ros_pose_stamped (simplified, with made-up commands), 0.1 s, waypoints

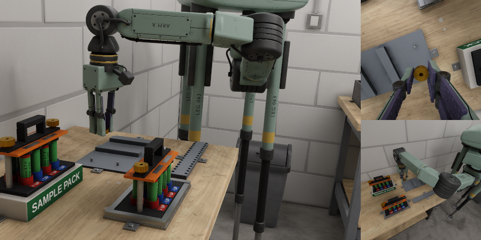R 519 -445 903, 0 0 -100, 73 -68 0, 24. Base. Camera 1444 -400 1165, -96 15 -25, 14 99 6
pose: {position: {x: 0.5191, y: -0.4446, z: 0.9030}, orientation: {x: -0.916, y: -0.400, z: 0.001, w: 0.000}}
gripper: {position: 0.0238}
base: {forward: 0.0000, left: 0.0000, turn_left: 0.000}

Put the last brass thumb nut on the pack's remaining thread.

pose: {position: {x: 0.5885, y: -0.3705, z: 0.9337}, orientation: {x: -0.861, y: -0.508, z: 0.000, w: 0.000}}
gripper: {position: 0.0165}
